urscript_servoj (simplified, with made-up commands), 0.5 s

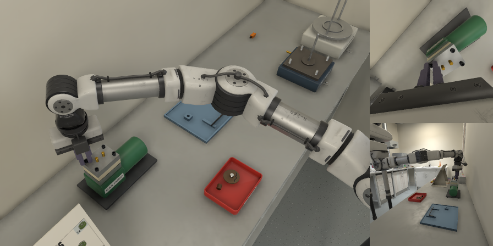R joints 5 98 -91 53 97 -94 78, 861 246 142, -1 0 -100, -50 -87 1, 9. Torso joints 611. Base. Camera 379 533 866, 36 -55 -75, -82 -57 3
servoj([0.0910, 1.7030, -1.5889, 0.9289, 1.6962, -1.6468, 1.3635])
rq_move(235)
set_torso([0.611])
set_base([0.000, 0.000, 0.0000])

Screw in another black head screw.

servoj([0.0925, 1.7128, -1.6065, 0.9348, 1.7115, -1.6351, 2.4230])
rq_move(255)
set_base([0.000, 0.000, 0.0001])
